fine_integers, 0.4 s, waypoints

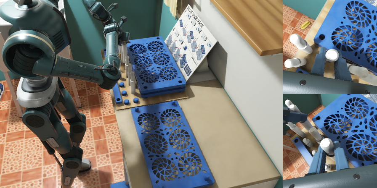R 402 244 212, 27 65 -71, 92 -38 0, 18. L 381 387 185, 52 24 -82, 40 -92 -1, 17. Base. Camera 390 -1112 1086, 5 73 -69, 100 -8 -1
40179,24408,21196,-21312,-14224,-8798,1753,38127,38683,18463,-28167,-5817,-8874,1750,0,0,0

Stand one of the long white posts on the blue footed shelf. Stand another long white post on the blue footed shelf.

41604,21615,30602,-22305,-13116,-9227,28,39805,37448,24016,-28124,-5924,-8885,0,-9,-18,-2
